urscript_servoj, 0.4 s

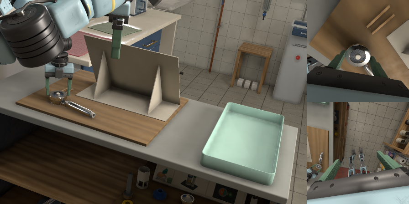R joints 120 23 -74 78 -77 115 -120, 482 -130 446, 0 0 -100, 0 -100 0, 110. L joints 42 93 -62 128 72 -63 138, 264 431 56, 0 -2 -100, 99 16 0, 73. Torso joints 499. Base. Camera 483 -1146 754, 10 91 -40, 99 -5 13
servoj([2.0961, 0.3997, -1.2923, 1.3637, -1.3478, 2.0096, -2.0869]) # right
rq_move(0) # right
servoj([0.7386, 1.6224, -1.0879, 2.2255, 1.2544, -1.0917, 2.4158]) # left
rq_move(87) # left
set_torso([0.499])
set_base([0.000, 0.000, 0.0000])

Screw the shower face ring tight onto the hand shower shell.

servoj([2.0969, 0.3972, -1.2927, 1.3613, -1.3482, 2.0099, -2.0870]) # right
servoj([0.7104, 1.6157, -1.0741, 2.2180, 1.2398, -1.0795, 1.8212]) # left
rq_move(110) # left
